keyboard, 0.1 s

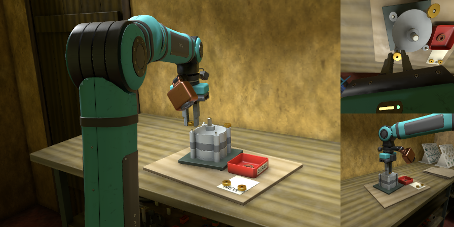R 41 364 1223, 0 100 0, 91 0 -42, 22. Camera 509, -2 26 96, 100 7 0

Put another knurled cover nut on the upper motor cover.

> f3 x22
